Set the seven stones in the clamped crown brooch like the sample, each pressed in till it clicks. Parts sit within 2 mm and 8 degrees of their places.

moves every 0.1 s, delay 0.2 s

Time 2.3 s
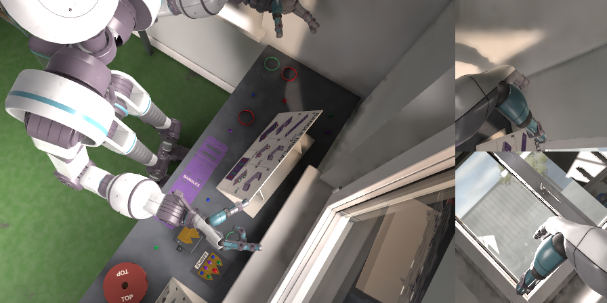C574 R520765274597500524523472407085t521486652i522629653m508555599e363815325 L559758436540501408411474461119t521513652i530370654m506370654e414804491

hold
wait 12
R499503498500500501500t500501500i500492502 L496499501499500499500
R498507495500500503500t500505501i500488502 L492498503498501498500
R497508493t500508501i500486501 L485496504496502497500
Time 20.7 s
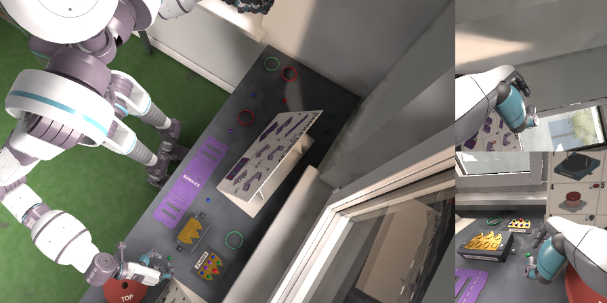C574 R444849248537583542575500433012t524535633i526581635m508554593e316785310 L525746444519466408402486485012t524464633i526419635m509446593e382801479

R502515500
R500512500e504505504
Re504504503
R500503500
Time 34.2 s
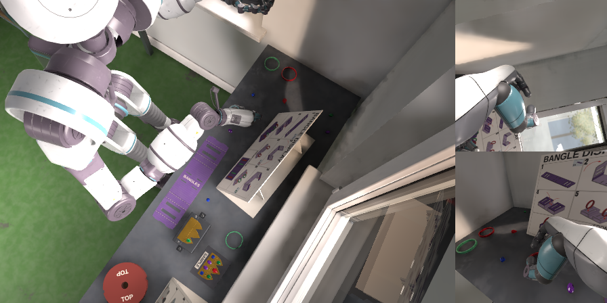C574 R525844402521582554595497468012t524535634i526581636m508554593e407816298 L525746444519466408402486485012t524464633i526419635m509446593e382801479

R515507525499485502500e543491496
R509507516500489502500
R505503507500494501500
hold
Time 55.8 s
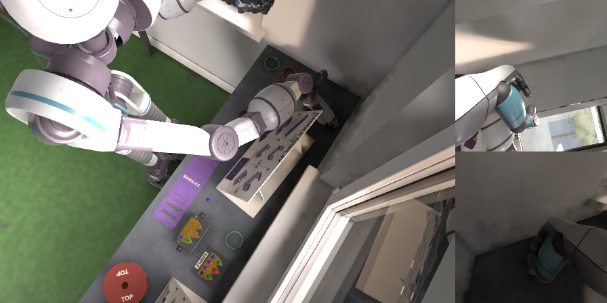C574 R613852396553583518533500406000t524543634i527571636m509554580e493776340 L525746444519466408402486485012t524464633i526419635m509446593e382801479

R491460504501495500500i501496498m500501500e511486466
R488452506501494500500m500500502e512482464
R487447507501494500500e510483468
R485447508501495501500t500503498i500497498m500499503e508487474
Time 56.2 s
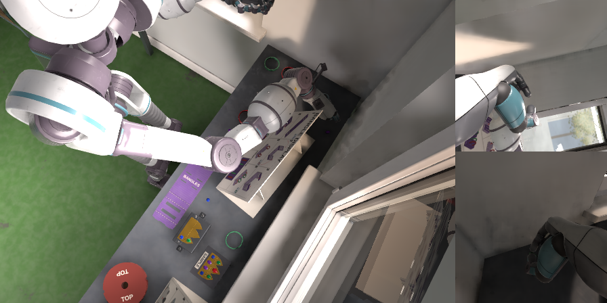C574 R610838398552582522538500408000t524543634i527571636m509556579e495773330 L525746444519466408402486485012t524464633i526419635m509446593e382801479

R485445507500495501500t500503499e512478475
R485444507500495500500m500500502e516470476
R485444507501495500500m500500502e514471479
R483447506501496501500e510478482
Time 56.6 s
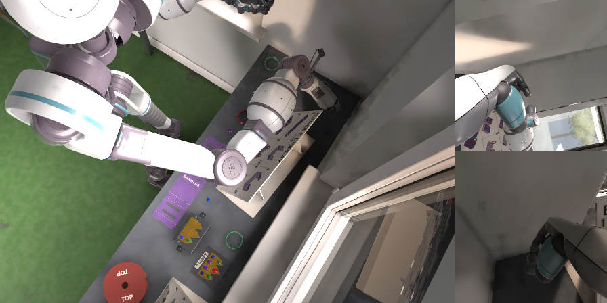C574 R604815401551582526545500411000t524543634i527571636m509555582e499766318 L525746444519466408402486485012t524464633i526419635m509446593e382801479

R484444505501496501500e508480485
R483445505500495501500m500500501e507480487
R483445505501495501500e507479488
R482446504501495501500e507479488
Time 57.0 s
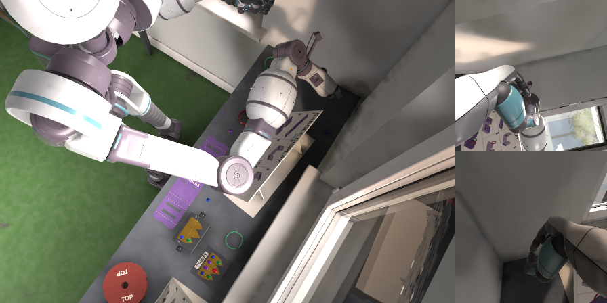C574 R597792403549582530550501414000t524543634i527571636m509555584e504756310 L525746444519466408402486485012t524464633i526419635m509446593e382801479

R482446503501494500500e507480488
R481446502501494500500e506479489
R479446501501494501500e506478489
R478445500501493501500e505478488
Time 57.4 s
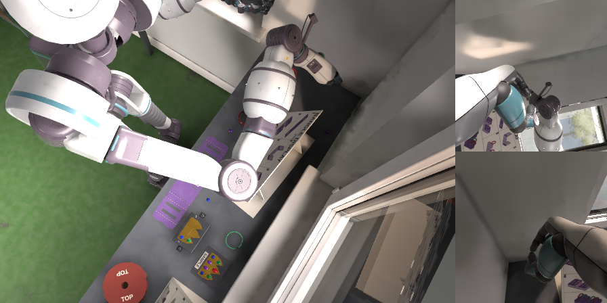C574 R589770405547581535557502418000t524543634i527571636m509555585e507747304 L525746444519466408402486485012t524464633i526419635m509446593e382801479

R477448498501493500500e504479487
R476448496501492500500e504468481
R475449493501491500500e504451472
R473450488501489501500e500455467
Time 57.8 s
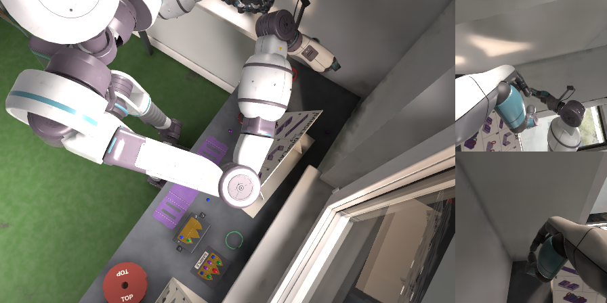C574 R578745404543580541566503425000t524543634i527571636m509555585e509735297 L525746444519466408402486485012t524464633i526419635m509446593e382801479

R470454483502488501500e494471466
R468460477502486502500e487485461
R467463471502485501500e481490455
R467470465502483501500e473496448
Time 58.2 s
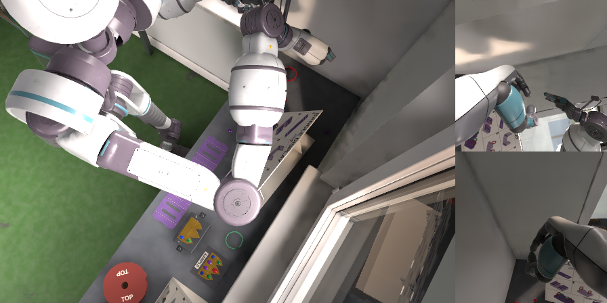C574 R565725398535580549577505437000t524543634i527571636m509555585e507721282 L525746445519466408402486485012t524464633i526419635m509446593e381801479

R468476459502481501500e466501443
R470480455502481501500e459504441
R471484452502481502500e453506442
R473486450502480502500e448507444
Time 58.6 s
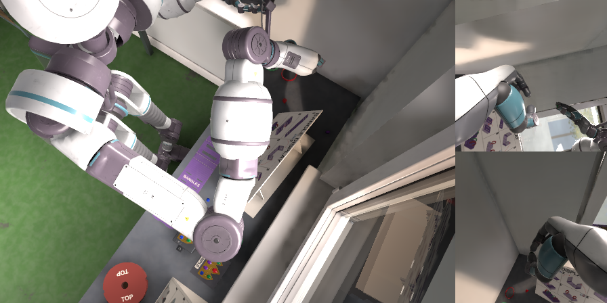C574 R553715385523579557589506455000t524543634i527571636m509555585e498720266 L525746444519466408402486485012t524464633i526419635m509446593e382801480

R475488450501480501500e446506448
R476489449501480501500
R476488449501480501500
R476489449501479501500
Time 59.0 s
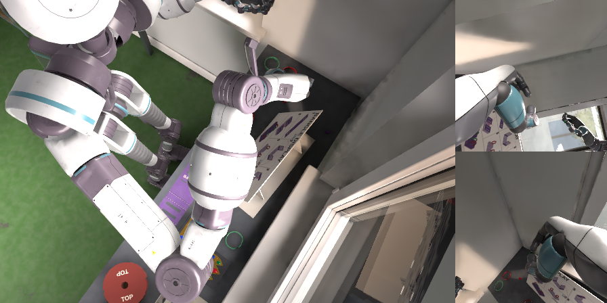C574 R540709362504578562598508484000t524543634i527571635m509555585e473723239 L525746444519466408402486485012t524464633i526419635m509446593e381801480

R475490450500479500500
R474492450500479500500
R473495452500480500500
R471500453500480500500
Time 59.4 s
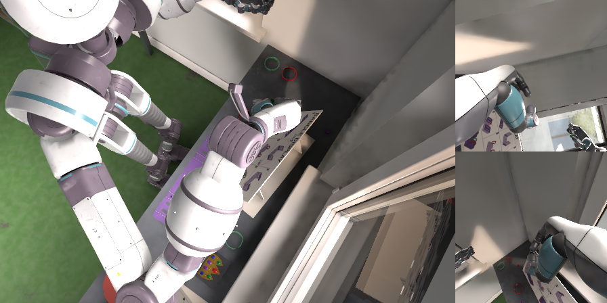C574 R528705341486579560599507513000t524543634i527570635m509555585e452724226 L525746444519466408402486485012t524464633i526419635m509446593e381801480

R469505455500480499500
R468513457500480499500
R468521460499481499500
R471531465499483500500
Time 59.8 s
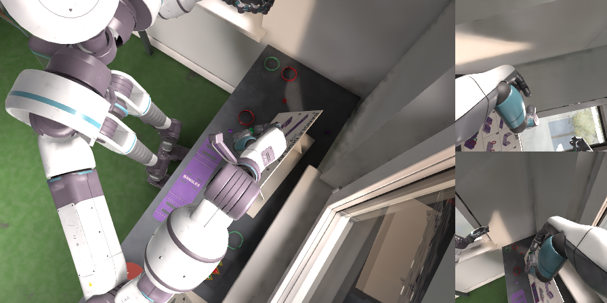C574 R516707324474579555593505537000t524543634i527570635m509555585e438726220 L525746444519466408402486485012t524464633i526419635m509446593e381801480

R474538469500485500500
R476544472500487500500
R478547475500489499500e459503496
R481549478500490499500e462500497
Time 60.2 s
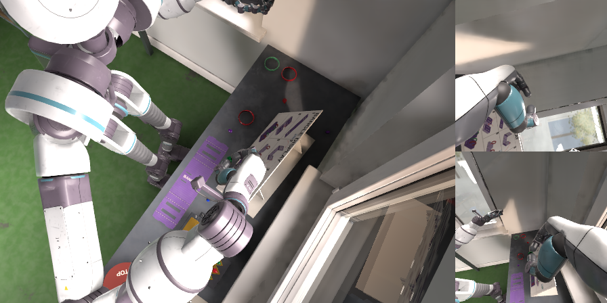C574 R504720309464580547582504557000t524543634i527570635m509555585e419730216 L525746444519466408402486485012t524464633i526419635m509446593e381801480

R483550479499491500500
R484551481499492500500
R486553482499493500500i500498499
R487553484500493499500
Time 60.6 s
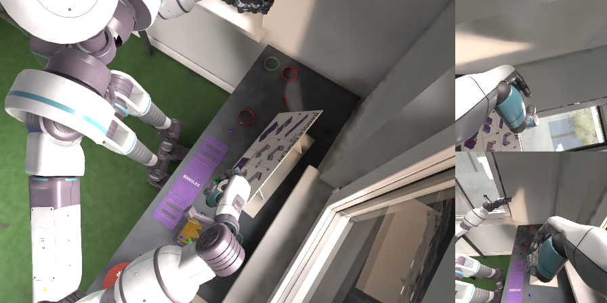C574 R494744299458581541573503569000t524543634i527570635m509555585e400731215 L525746444519466408402486485012t524464633i526419635m509446593e381801479

R487553484500493499500
R488554485499494499500
R489554485499494499500e488503501
R489554486499494499500
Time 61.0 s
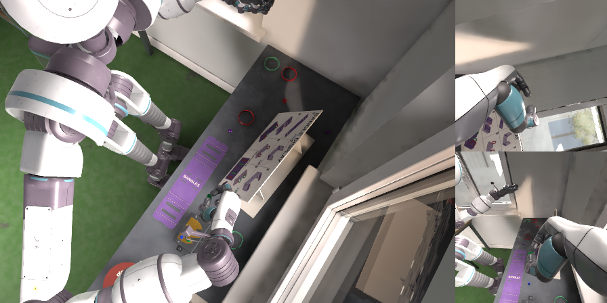C574 R489766292456582537566501575000t524543634i527570635m509555585e392733215 L525746444519466408402486485012t524464633i526419635m509446593e381801479

R490554487499495499500
R490554487499495499500
R490555487500494499500
R491555488500494500500
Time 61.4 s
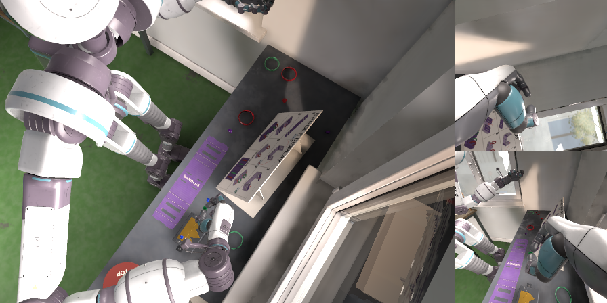C574 R484789286454582534560501580000t524543634i527570635m509555585e388736217 L525746444519466408402486485012t524464633i526419635m509446593e382801480

R492552489499495500500
R495532493499497499500
R498511498
hold
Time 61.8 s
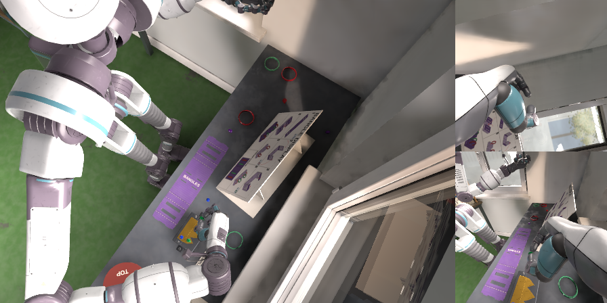C574 R481809282452582531554500584000t524543634i527570635m509555585e389743219 L525746444519466408402486485012t524464633i526419635m509446593e382801480

hold
R496523496499497500500
R493546491500495500500
R491555490500494500500e506523509
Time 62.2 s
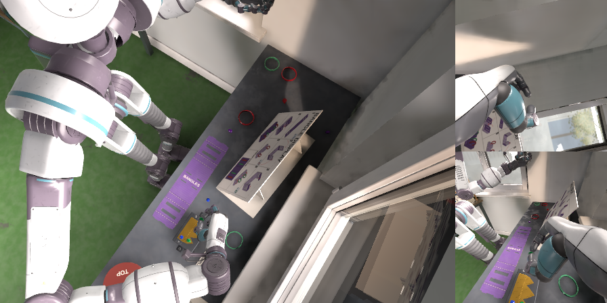C574 R481810282453583530554500584000t524543634i527570635m509555585e388744219 L525746444519466408402486485012t524464633i526419635m509446593e382801479

R493549491500493499500e508520508
R494540494499493499500
R494529498499493500500
R497514499
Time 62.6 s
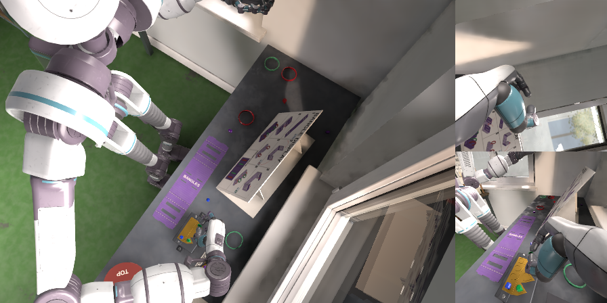C574 R477834277450583526545500589000t524543634i527570635m509555585e391755224 L525746444519466408402486485012t524464633i526419635m509446593e382801480

R499505500
hold
hold
hold
hold
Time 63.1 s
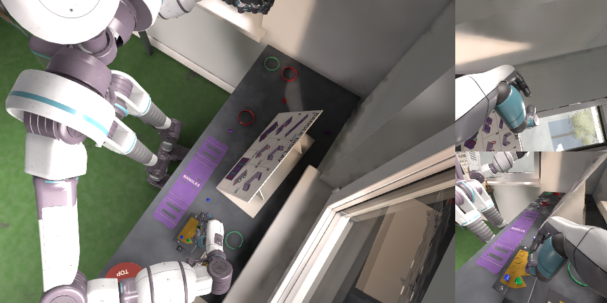C574 R476837277449583523541500591000t524543634i527570635m509555585e393757225 L525746444519466408402486485012t524464633i526419635m509446593e382801480

hold
R498504502
R496507504500499500500
R497509503
R500507501
R500506500
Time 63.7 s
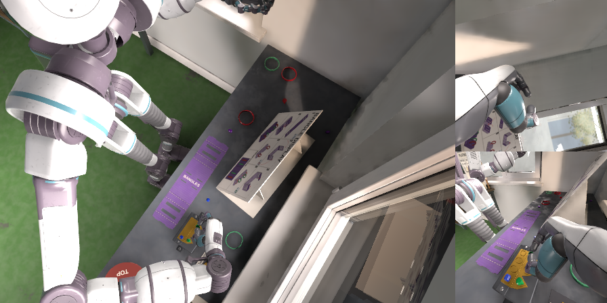C574 R475839278449583522540500591000t524543634i527570635m509555585e392758225 L525746444519466408402486485012t524464633i526419635m509446593e382801480

R500505500
hold
Ri500499500
R500500500t500501500
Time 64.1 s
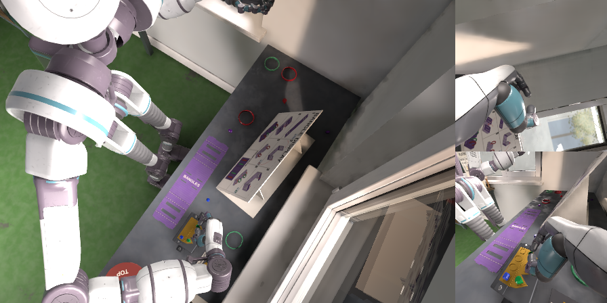C574 R475842278449583522541500591000t524543634i527570635m509555585e393759226 L525746444519466408402486485012t524464633i526419635m509446593e382801480

R500501500t500499500i500501500
hold
Rt500498500i500501500
Rt500496500i499505500m500500503
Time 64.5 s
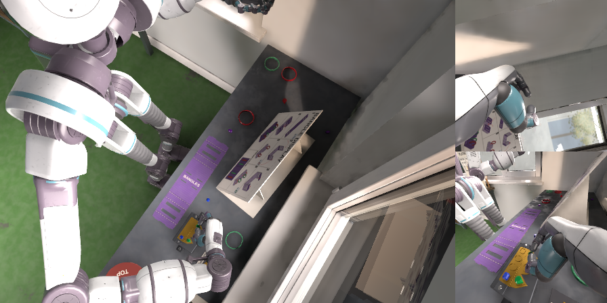C574 R475842278449583522541500591000t524543634i527571636m509555585e393759226 L525746444519466408402486485012t524464633i526419635m509446593e382801480

Rt500493500i499508500m500500506
Ri499508500m500500506
Rm500500505
hold
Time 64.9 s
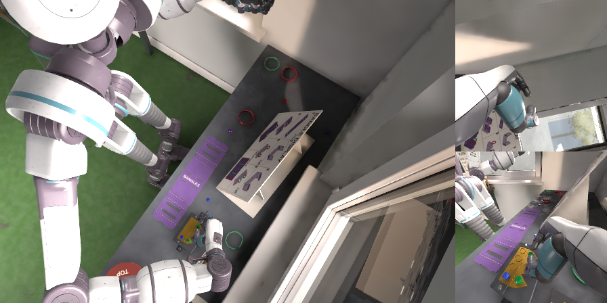C574 R475842278449583522541500591009t524537634i526578636m509554590e393759226 L525746444519466408402486485012t524464633i526419635m509446593e382801480

hold
R500493502500502499500
R499486506500504498500
R499480518499508497500
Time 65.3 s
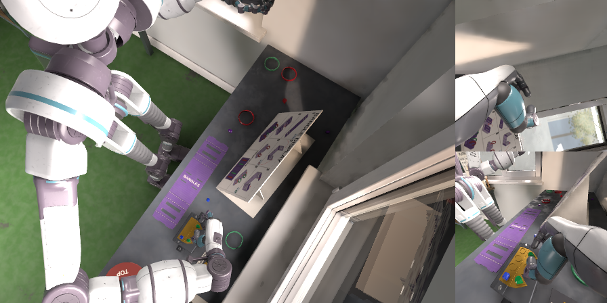C574 R475842278449583523541500591011t524535634i526580636m509554592e393759226 L525746444519466408402486485012t524464633i526419635m509446593e382801480

R499478532499511497500
R502477542499513496500
R505479549499515495500
R509482552498516495500
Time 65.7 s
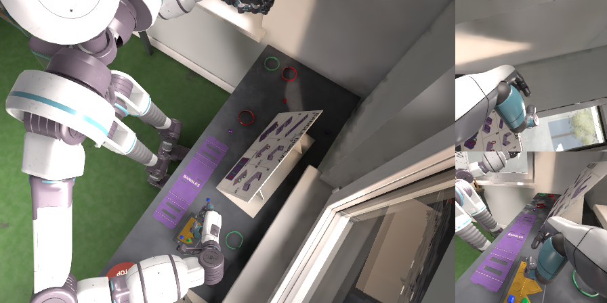C574 R476832290457586528554500584012t524535634i526580636m509554593e386752223 L524746444519466408402486485012t524464633i526419635m509446593e382801479

R513485552498516495500
R518490552498516495500
R521494552498517495500
R524496552497517495500
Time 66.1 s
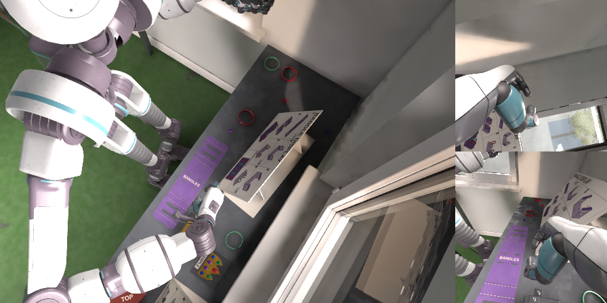C574 R481826312469589532571500570012t524535634i526580636m509554593e384753224 L525746444519466408402486485012t524464633i526419635m509446593e382801479

R526498551497516495500
R528500550497515495500
R529502549496515496500
R529502549496515496500
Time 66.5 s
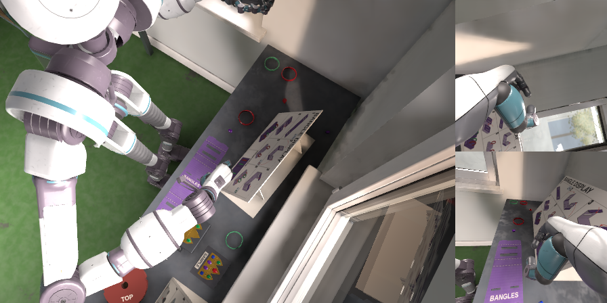C574 R492826333481592534585498553012t524535634i526580636m509554593e390768232 L525746444519466408402486485012t524464633i526419635m509446593e382801480

R530503549495515497500
R530504549495515497500
R531505550495514497500
R530505550495514497500
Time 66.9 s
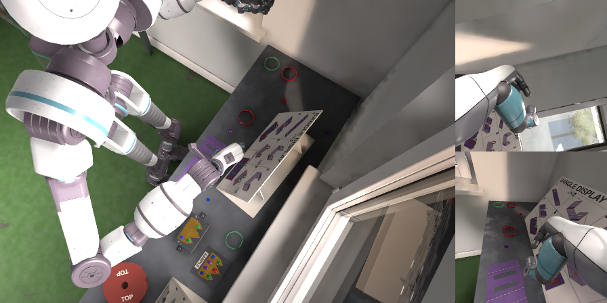C574 R503827350490594532593498536012t524535634i526580636m509554593e396786246 L525746444519466408402486485012t524464633i526419635m509446593e382801480

R530505550495514498500
R530506549494513499500
R531506550494513499500e532528568
R531506550494513499500e531522567
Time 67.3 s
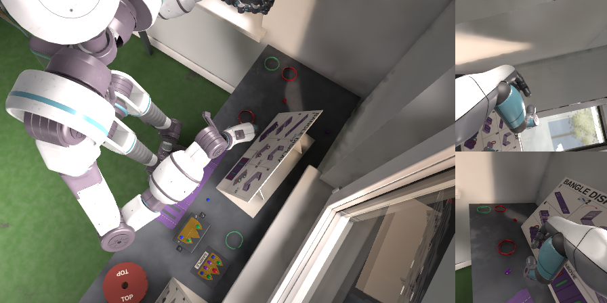C574 R517829373498596527599498516012t524535634i526580636m509554593e410809279 L525746444519466408402486485012t524464633i526419635m509446593e382801480

R531506550494513499500e530517568
R531507549494513499500e530512568
R532507549494513500500e531507567
R534509547494514500500e532502567
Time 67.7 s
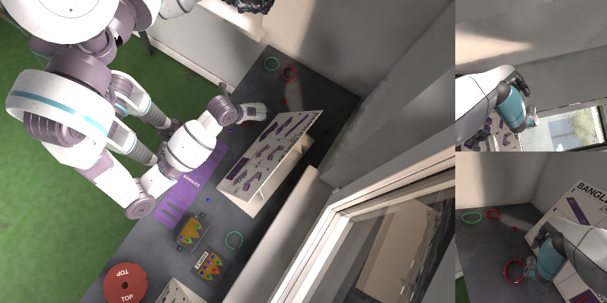C574 R529832391502598520600498500012t524535634i526580636m509554593e420815300 L525746444519466408402486485012t524464633i526419635m509446593e382801479

R535511545494515501500e535496562
R537514538494515501500e548487543
R538516529493515502500e559478523
R537521511493515502500e557475508
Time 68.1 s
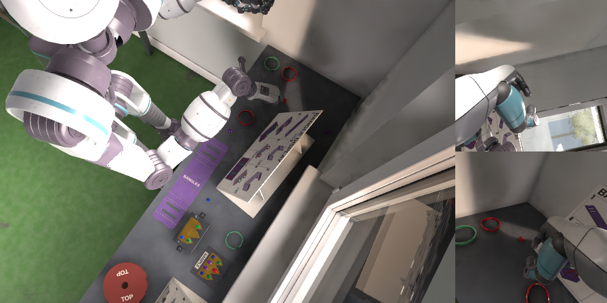C574 R545837411503599511597499477012t524535634i526580636m509554593e439815331 L524746445519466408402486485012t524464633i526419635m509446593e382801479

R533522497495514502500e548477501
R524519489496512502500e535482497
R515512489497510502500e525486496
R507505494498506501500e514491497
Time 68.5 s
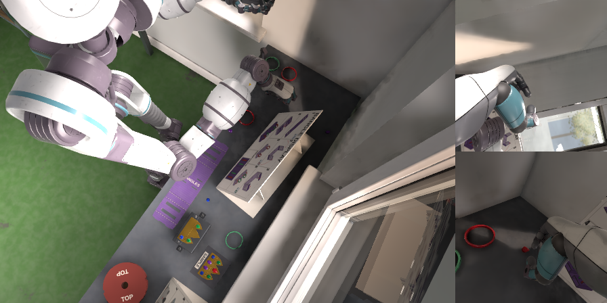C574 R558846411501600502591500458012t524535634i526580636m509554593e459805333 L525747444519466408402486485012t524464633i526419635m509446593e382801479

R502502498
hold
hold
hold
hold
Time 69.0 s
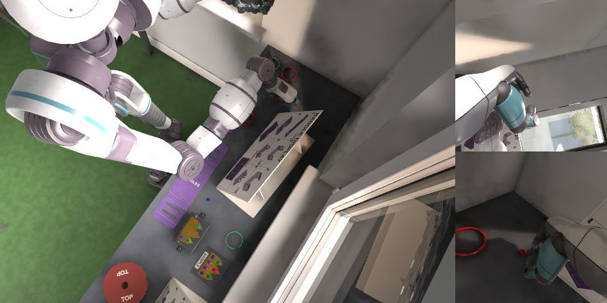C574 R560847410500600500588500453012t524535634i526580636m509554593e463803332 L525746444519466408402486485012t524464633i526419635m509446593e382801479

hold
R506503505e510494500
R510507509e519488500
R510512508e520486497
R506515505e516488494
R502514501e511492494
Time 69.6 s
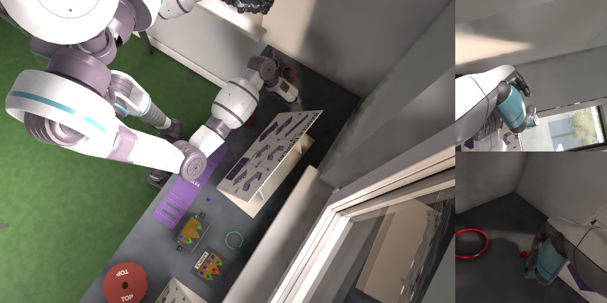C574 R562848412500600500588500453012t524535634i526580636m509554593e467801332 L524746444519466408402486485012t524464633i526419635m509446593e382801479

R500511500e507495494
hold
R500502500
Ri500501500
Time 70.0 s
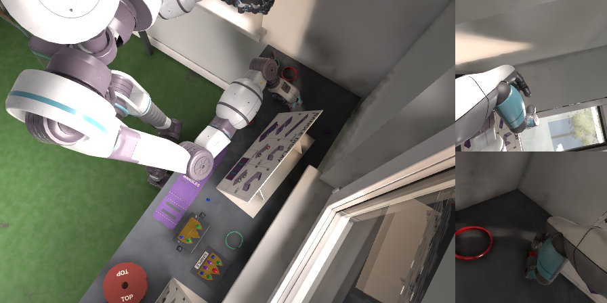C574 R563854413501600500588499453011t524535634i526580635m509554593e472797330 L525746444519466408402486485012t524464633i526419635m509446593e382801479

hold
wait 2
R500499500t500502500i500499501e503497497
R499497500t500505500i500496501e506495495
hold
